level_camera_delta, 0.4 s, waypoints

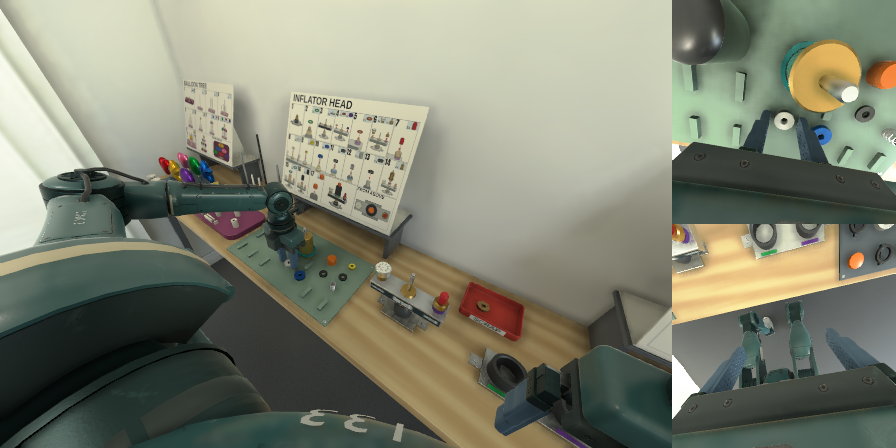R 209 273 22, 0 100 0, 79 0 -61, 110. L -137 473 455, 0 100 0, 79 0 -61, 37. Base. Camera 489, 0 60 80, 100 0 0

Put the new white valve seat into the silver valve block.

R500500500 L500500500500499499477 B500500500
